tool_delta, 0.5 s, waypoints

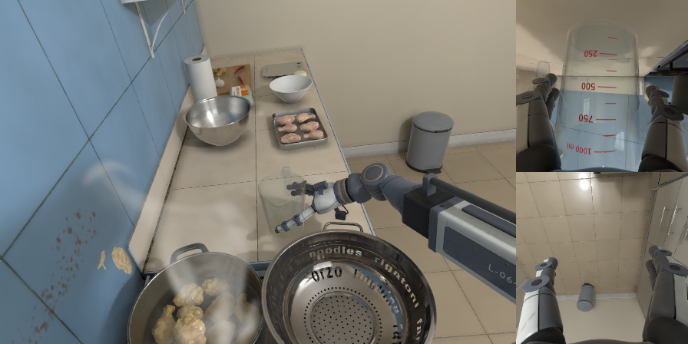R 732 494 775, 0 100 0, -100 0 -2, 126, tips 0 -75 146, 12 74 147, -12 74 147. L 4 603 623, -84 47 27, -30 0 -95, 126, tips 0 74 145, 12 -72 147, -12 -72 147. Camera 676, -7 61 79, 99 12 0

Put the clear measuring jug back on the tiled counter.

R500500500500500500500 L513495452491504496500t500501500i500498500m500498500
